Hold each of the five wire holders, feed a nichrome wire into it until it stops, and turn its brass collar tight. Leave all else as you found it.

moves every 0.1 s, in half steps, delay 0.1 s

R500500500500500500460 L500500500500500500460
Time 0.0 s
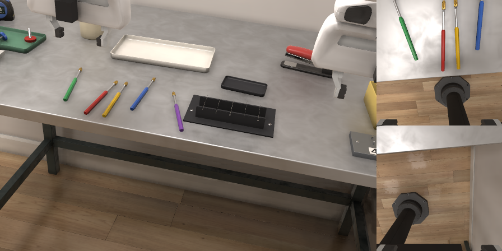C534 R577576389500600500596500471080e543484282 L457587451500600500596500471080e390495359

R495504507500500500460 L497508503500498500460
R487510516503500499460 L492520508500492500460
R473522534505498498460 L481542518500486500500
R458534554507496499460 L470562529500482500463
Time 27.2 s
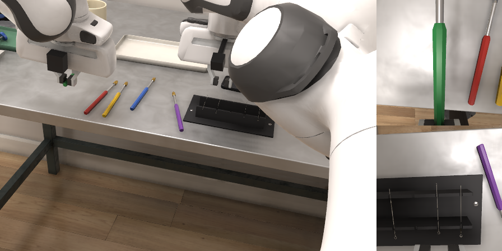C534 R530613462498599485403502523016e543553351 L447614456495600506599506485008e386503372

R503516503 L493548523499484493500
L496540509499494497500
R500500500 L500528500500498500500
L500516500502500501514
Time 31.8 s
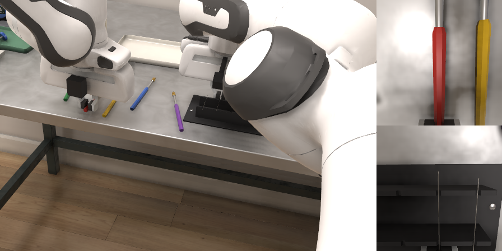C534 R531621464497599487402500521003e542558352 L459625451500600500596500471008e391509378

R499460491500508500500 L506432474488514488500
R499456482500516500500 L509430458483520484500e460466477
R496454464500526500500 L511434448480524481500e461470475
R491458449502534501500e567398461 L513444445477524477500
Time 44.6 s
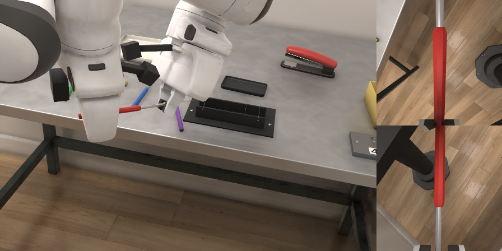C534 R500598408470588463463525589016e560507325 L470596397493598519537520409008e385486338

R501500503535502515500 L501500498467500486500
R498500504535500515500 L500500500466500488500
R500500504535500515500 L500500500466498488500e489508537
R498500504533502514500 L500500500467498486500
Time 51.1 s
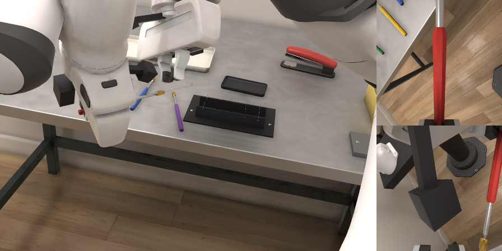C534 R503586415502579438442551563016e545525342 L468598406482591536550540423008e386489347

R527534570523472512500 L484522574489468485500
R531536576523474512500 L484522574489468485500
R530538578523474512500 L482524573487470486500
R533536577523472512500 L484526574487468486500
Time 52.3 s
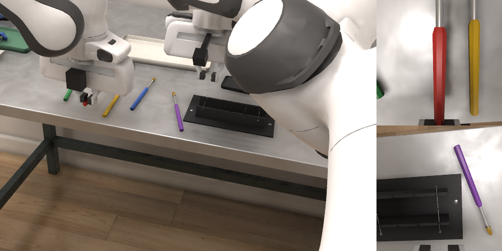C534 R522609462501599487404505527016e541552351 L459622450499600500595501470008e379513385

R502528510 L500514500502500501514
R501512503 L501506498
hold
L500500500
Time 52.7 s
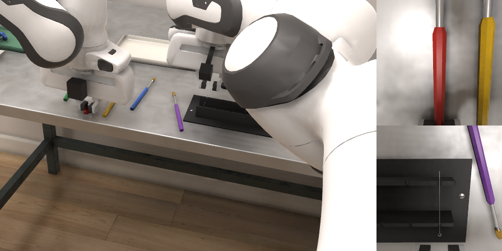C534 R524617466499600493402500521016e541556351 L459627451500600501596501471019e380515386

R500500500
hold
hold
R500504500500500500496 L500492500
R500510500 L502484501
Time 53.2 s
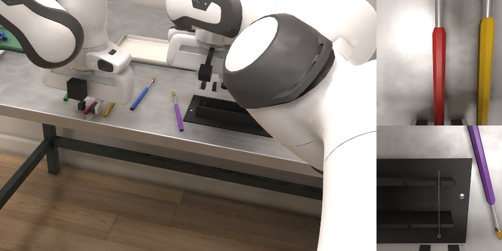C534 R524617466499600493402500521016e541556351 L459627451500600501596501471022e380515386

R500518500 L504476500
R500522500 L510472498500498500500
R500518500 L530480495500490500500
R502510501 L548492494498486499500
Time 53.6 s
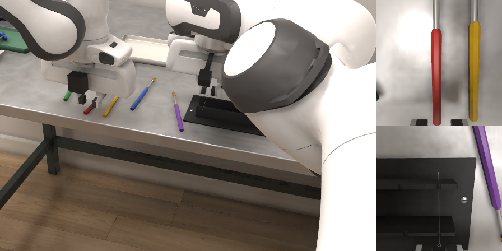C534 R524621466499600493402500521012e541557351 L460622450500600501596501472022e380513384

L542500494498488499500
L525500498500492500500
L513500499500496500500
R502500501 L505500498
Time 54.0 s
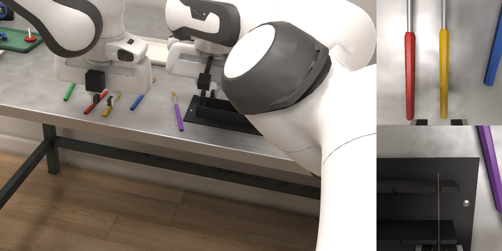C534 R523622466499600493402500521012e541558352 L468621449500600500598500481022e385515385

hold
hold
R500500500 L500506500
R498500499 L500512500
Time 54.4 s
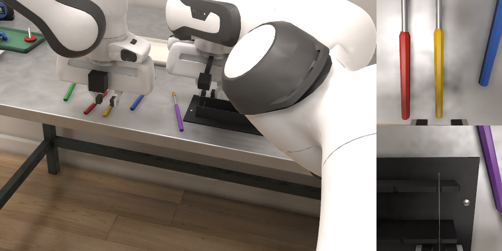C534 R524622466499600493402500521012e541558352 L469621449500600500598500481022e385515385

L500522500
L500526500
L500522500
L500512500e497508507
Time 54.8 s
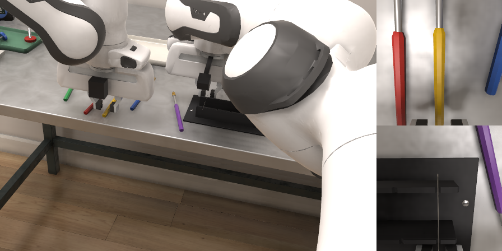C534 R523622466499600493402500521012e541558351 L469624449500600500598500481022e386517386

L500506500
hold
hold
R500500500500500500494 L500498500500500500478
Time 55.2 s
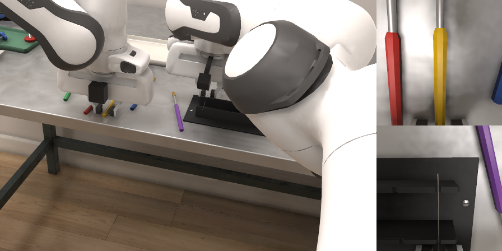C534 R524622466499600493402500521012e541558351 L469627449500600500598500481022e386518387

L500500500
hold
hold
hold
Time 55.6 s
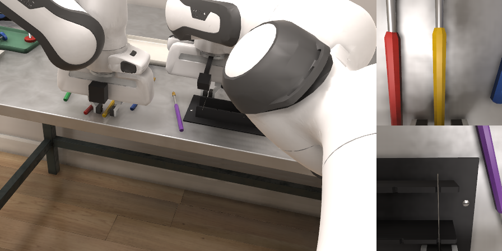C534 R524622466499600493402500521003e541557352 L469627449500600500598500481014e386518387

hold
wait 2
R500496500 L500490500
R500490500 L500480500
R500480500 L501462498499502497500
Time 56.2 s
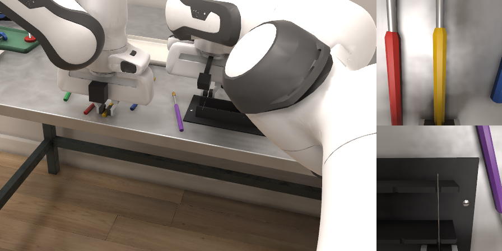C534 R524622466499600493402500521003e541557351 L469626449500600500598500481008e386518387

R500472500 L499448491495506496500
R499462493502506501500 L500436478491512490500
R501456483500514500500 L504434465485520483500
R503454467500522500500e556426480 L502436455482522481500e452474486
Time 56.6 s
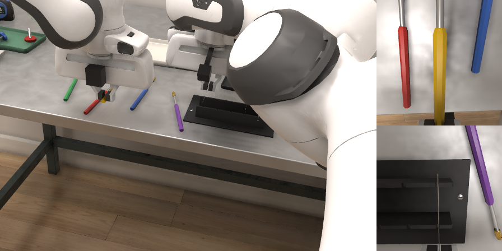C534 R523617466498600494402500522003e543552351 L469617448503600498597497478008e382512383

R497460451499530502500 L501444452481522479500
R503464441501536503500 L504458450481524479500
R499470435499536502500 L502474449481526479500
R503478432499536502500 L503486447481524479500
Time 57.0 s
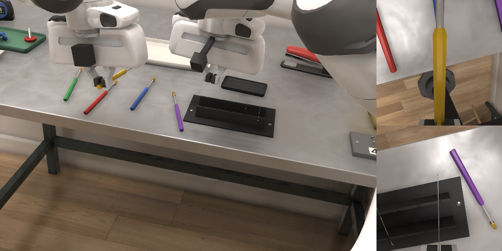C534 R523607456497600495410500544003e556534344 L469603436518597483589477460008e372507380

R500480433499536502500 L502492449480524481500
R502480434499534502500 L504492450480524481500
R502482434499534502500 L502492449481524479500
R500482433497536501500 L501492446481524479500
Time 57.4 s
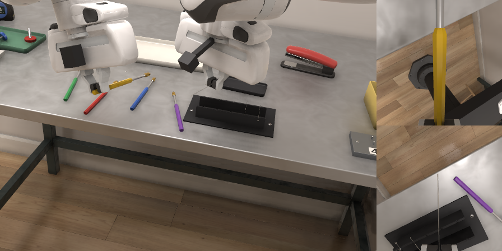C534 R524602441496600496426500567003e562518333 L470600425527590466575458449008e364508381

R499480435497536501500 L503492447481524479500e463530521
R499482435499536502500 L502492449481524479500e464534524
R496482438499534502500 L500492448481524479500e469534522
R491488450497528501500 L500492448483524480500e474536521
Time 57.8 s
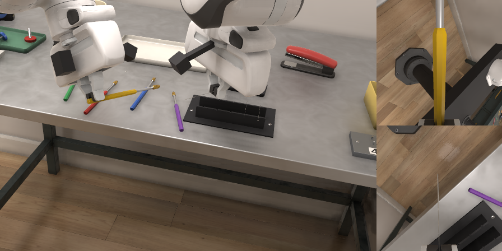C534 R524599428495600497445500583003e562505321 L470599415533581451559442444008e356513385

R488492467497520501500 L499492450483524480500
R493496482498512499500 L501492451483524480500
R494498493 L502492455482524481500
L502494468485520485500
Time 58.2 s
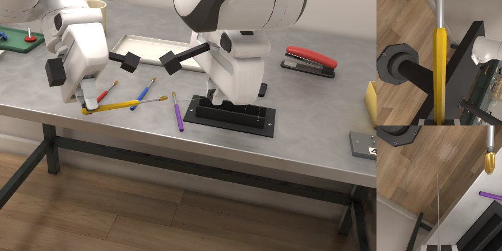C534 R522596418494600498463500593003e559498314 L470596402534566433534425443008e350521390

L501496481489512489500
L499498491493506495500
L499500497498502499500
hold
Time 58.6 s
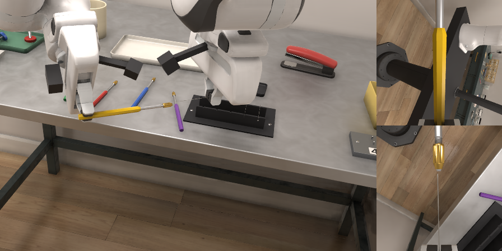C534 R521596418494600498463500593003e559498314 L471595397531557424522418447008e349526392

hold
hold
R500504500
R500508500
R500508500
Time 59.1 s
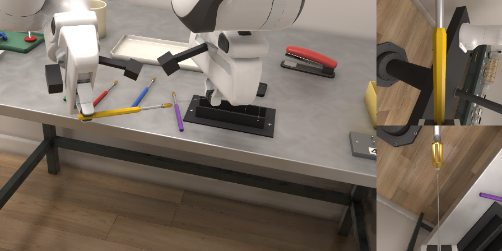C534 R521597418494600498463500593003e559499315 L471595397531557424522418447008e349526392

hold
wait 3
R498500499
R496500498
R494500498
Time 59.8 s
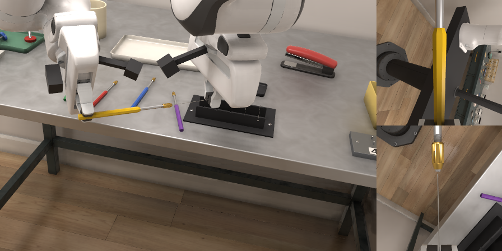C534 R521597418494600498463500593003e559499315 L471595397531557424522418447008e349526392

R496500498
R498500499
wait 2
R496500498
R494500498
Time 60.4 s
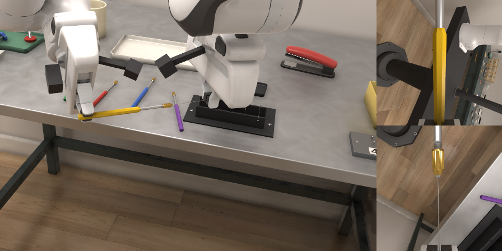C534 R520597417494600498463500593003e559499315 L471595397531557424522418447008e349526392

R493500497
R493500497
R493500497
R493500497
